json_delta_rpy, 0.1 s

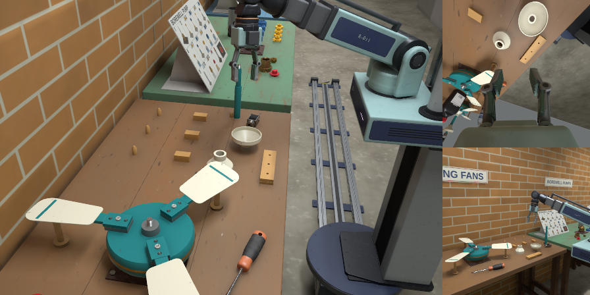R 523 243 1150, -3 21 -98, -85 -52 -9, 50. Base. Camera 449 1321 1601, 11 -83 -54, -99 -14 2

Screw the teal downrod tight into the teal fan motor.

{"arm": {"position": {"x": 3.5, "y": -23.3, "z": 1.3}, "rotation": {"roll": -1.0, "pitch": -0.5, "yaw": 2.2}}}
